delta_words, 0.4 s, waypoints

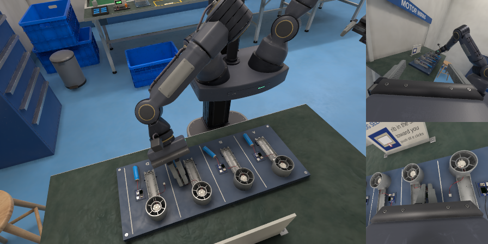R -35 550 289, 36 75 -55, -93 24 -28, 5. L 551 329 633, -75 7 -65, -65 -21 73, 110. Base. Camera 575, -4 72 69, 100 6 0

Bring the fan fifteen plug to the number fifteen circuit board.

R right 2 down 2 away 4 tipnear 12 cw 1 tipleft 4 close 1 L right 1 tipaway 0 B500500500
